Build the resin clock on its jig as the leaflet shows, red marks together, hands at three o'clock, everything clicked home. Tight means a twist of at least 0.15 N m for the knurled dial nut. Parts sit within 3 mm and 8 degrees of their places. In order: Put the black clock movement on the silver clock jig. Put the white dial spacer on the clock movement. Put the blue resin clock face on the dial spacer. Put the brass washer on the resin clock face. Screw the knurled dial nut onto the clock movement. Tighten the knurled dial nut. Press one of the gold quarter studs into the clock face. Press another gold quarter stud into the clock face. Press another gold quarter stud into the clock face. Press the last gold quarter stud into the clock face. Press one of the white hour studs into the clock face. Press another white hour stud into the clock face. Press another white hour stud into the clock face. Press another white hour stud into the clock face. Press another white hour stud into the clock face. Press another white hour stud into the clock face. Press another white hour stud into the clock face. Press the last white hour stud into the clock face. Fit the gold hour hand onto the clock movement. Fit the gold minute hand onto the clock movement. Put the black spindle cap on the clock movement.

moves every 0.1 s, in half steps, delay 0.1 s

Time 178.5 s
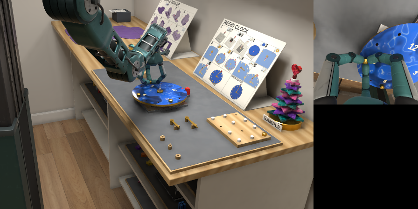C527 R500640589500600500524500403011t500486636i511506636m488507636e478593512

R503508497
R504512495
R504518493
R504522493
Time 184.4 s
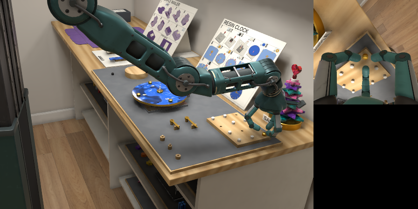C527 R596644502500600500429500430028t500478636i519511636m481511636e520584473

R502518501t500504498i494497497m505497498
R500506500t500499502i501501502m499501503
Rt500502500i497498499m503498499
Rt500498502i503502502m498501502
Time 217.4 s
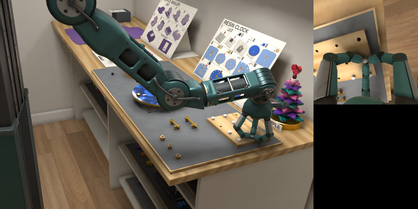C527 R585647496500600500465500406016t500482635i514508634m487508634e514593467

Rt500505500i497498501m503498501
Rt500505500i496497500m504497500
Rt500505500i495497500m504497500
Rm504497500
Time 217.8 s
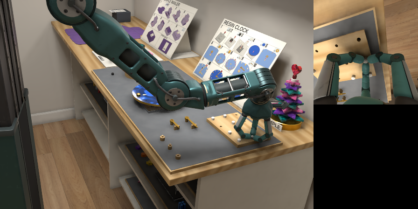C527 R585647496500600500465500406010t500487636i512507637m489506637e514593467

Rt500501498i497498497m503498497
Rt500505495i492495492m509495492
Rt500509492i486492487m513492487
Rt500510493m514492488
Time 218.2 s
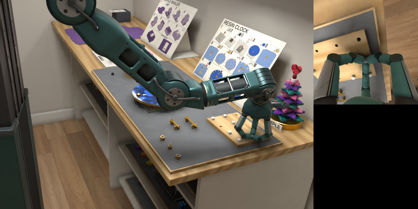C527 R585647496500600500465500406007t500488635i510506636m490506636e514593467

R499496502
R499476502500496500500
R498452509500492500500
R488436534500482500500
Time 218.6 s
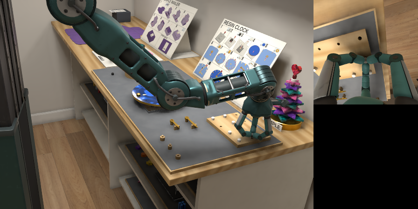C527 R585642497500600500468500405007t500488635i510506636m490506636e514592468

R477434564499472502500
R466448586499468502500
R459466595500468500500
R450482599500468500500
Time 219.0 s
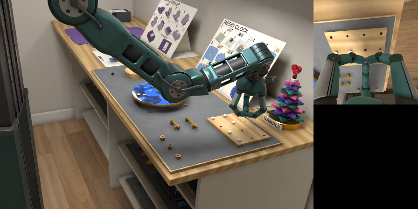C527 R578631513500600500489500401007t500488635i510506636m490506636e515589476

R446488598500468500500
R440494596502468501500
R436498595502468501500
R433500592500468500500
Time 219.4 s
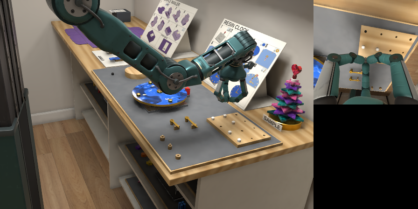C527 R565629534500600500513500401007t500488635i510506636m490506636e511588487

R430500590500468500500
R425500583502466501500
R422500581502466501500
R417500577500468500500
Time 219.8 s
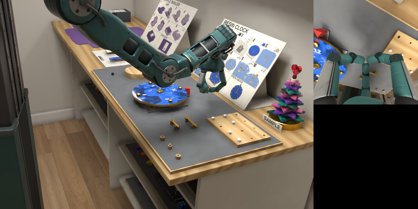C527 R551630550500600500534500406007t500488635i510506636m490506636e507588494

R416502571500470500500
R429514558502472501500
R446524541502478501500
R470526522500488500500
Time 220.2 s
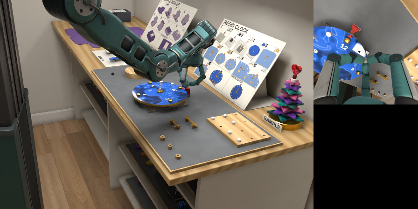C527 R535632564500600500554500416007t500488635i510506636m490506636e500588503

R489524507
R501514498
R501504498502500501500
hold
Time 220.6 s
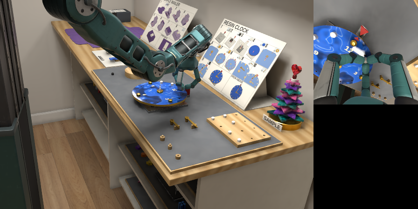C527 R533635566500600500557500418007t500488635i510506636m490506636e498588504

R500500500
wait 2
R501508498
R498516499
R498520499
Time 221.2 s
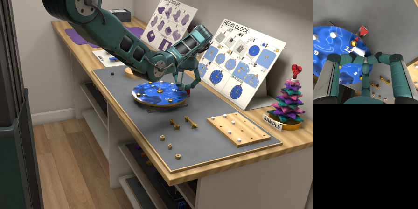C527 R533637566500600500557500418007t500488635i510506636m490506636e498589504

R498518499
R500512500
hold
hold
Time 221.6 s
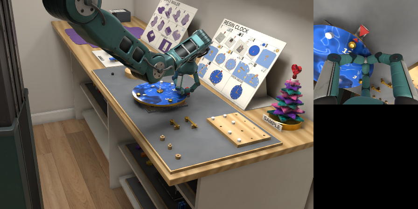C527 R532640566500600500557500418007t500488635i510506636m490506636e498589503

hold
R498504499
R498508499
R497512500
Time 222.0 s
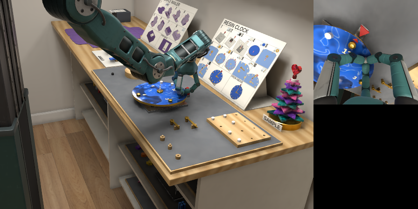C527 R532640566500600500557500418007t500488635i510506636m490506636e498589503

R496516499
R494522501
R494524501
R493524499
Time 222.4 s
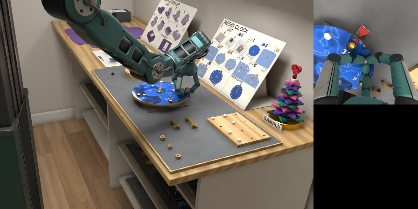C527 R532641566501600501556501417007t500488635i510506636m490506635e497590503

R493522499
R494512501
R497502500
R500496500
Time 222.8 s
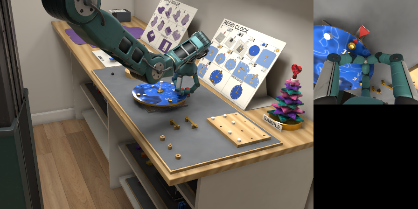C527 R532641566500600501556500417007t500488635i510506636m490506635e497590503

R501490498
hold
R501492498
hold
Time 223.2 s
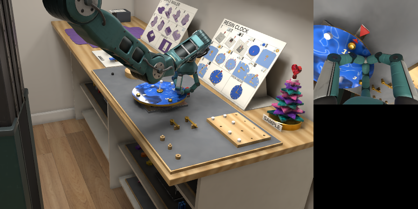C527 R532640566500600500557500418007t500488635i510506636m490506636e498589503

hold
hold
hold
R503502500t500505497i493496495m508496495
R503504500t500500499i499500500m501500500
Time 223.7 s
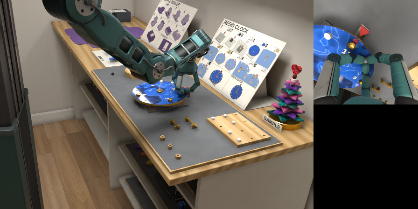C527 R532640566500600500557500418007t500488635i510506636m490506636e498589503

Rt500499500i501500500m499500500
R501498498t500498500i502501500m498501500
R504484495500502500500t500497500i503502500m498501500
R513468490500506500500t500497500i503502500m497502500
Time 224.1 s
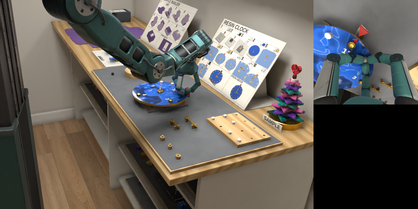C527 R533640566500600500556500417009t500486636i511506636m489506636e498589503

R540468470499512502500t500491500i507504500m492505500
R566478448499516502500t500493501i507504500
R578490432500520500500
R579498428500520500500m497502500
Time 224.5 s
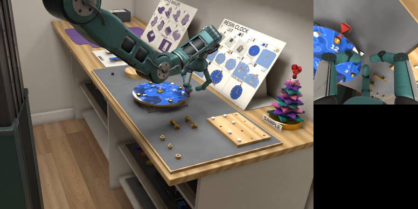C527 R545634556500600500546500411026t500478636i518511636m482511636e504588498

R573502426500520500500t500499500
R572500424500520500500
R570500418498520499500
R567500415498520499500
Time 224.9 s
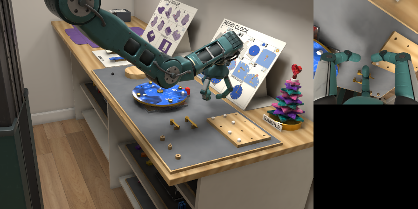C527 R561634539500600500533500405029t500477636i519511636m480511636e511587490

R564502412500522500500
R558506416500520500500
R542518433498516499500
R525528456498512499500
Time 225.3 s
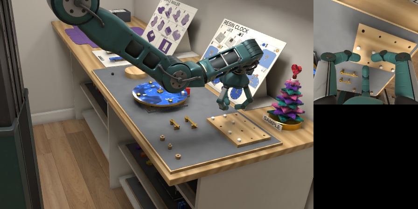C527 R573636522500600500519500402029t500477636i519511636m480511636e515587481

R512530479
R504522495
R500512500
hold
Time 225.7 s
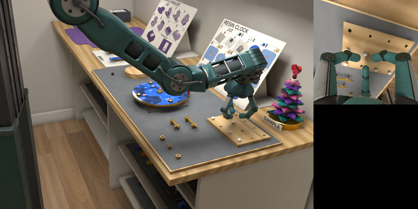C527 R574640520500600500516500401029t500477636i519511636m480511636e516587479

hold
hold
hold
R499514502t500501500i499499500m501499500
R502528501t500504499i496498498m504498498
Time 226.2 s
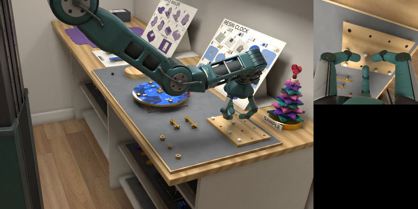C527 R574641520500600500516500401029t500477636i519511636m480511636e516587479

R502532501t500503500i499499500m502499500
R502526501t500502499i498499499m502499499
R500516500t500505497i493496496m507496496
R500506500t500499500i499500500m501499500
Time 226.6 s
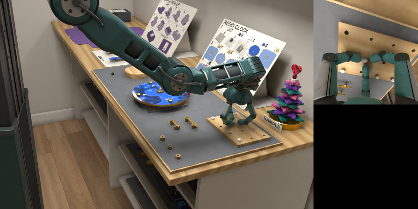C527 R574647520500600500516500401021t500481635i516509635m484509635e516587479

Rt500504498i495497497m506497497
Rt500498502i503501503m497502503
Rt500501500i498499500m502499500
Rt500502502i499500503m501499503
Rt500504502i498499502
